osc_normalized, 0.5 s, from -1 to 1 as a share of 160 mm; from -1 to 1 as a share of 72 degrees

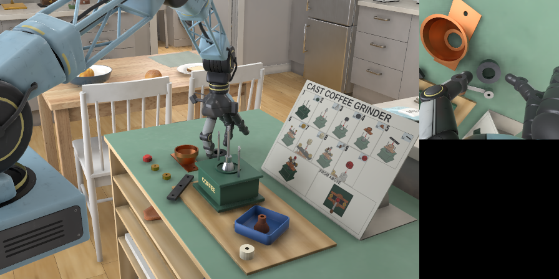R 827 361 833, 0 0 -100, 95 30 0, 69, tips 0 -47 175, 30 125 157, 0 45 178, -30 122 159. Camera -69 -703 1445, 58 71 -39, 78 -63 0

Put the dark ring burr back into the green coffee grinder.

[-0.002, -0.001, -0.105, 0.000, 0.000, 0.000, 0.31, 0.000, 0.048, 0.000, 0.000, 0.000, 0.000, 0.000, -0.056, 0.000, 0.000, 0.000, 0.000]
